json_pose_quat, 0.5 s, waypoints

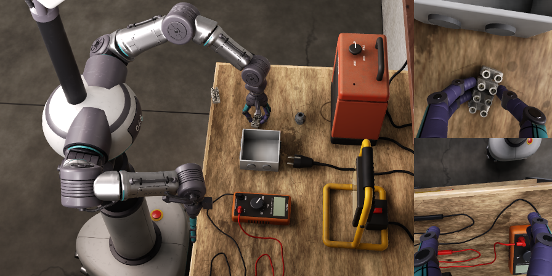R 304 -274 122, 0 0 -100, 0 100 0, 83, tips 0 -50 96, 8 49 97, -8 49 97. L 422 94 13, 3 -17 -98, -100 -5 -3, 21, tips 0 18 97, 8 -12 98, -8 -16 97. Camera 483 -949 1492, -11 55 -83, 99 11 -6
{"right": {"position": [0.304, -0.274, 0.122], "rotation": [0.000, 0.000, 1.000, 0.000], "gripper": 0.083, "thumb": [0.000, -0.050, 0.096], "index": [0.008, 0.049, 0.097], "middle": [-0.008, 0.049, 0.097]}, "left": {"position": [0.422, 0.094, 0.013], "rotation": [0.051, 0.722, -0.686, 0.072], "gripper": 0.021, "thumb": [0.000, 0.018, 0.097], "index": [0.008, -0.012, 0.098], "middle": [-0.008, -0.016, 0.097]}}

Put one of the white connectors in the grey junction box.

{"right": {"position": [0.305, -0.274, 0.122]}, "left": {"position": [0.423, 0.094, 0.010], "rotation": [0.050, 0.722, -0.686, 0.073], "gripper": 0.003, "thumb": [0.000, -0.002, 0.088], "index": [0.008, 0.003, 0.091], "middle": [-0.008, -0.003, 0.093]}}
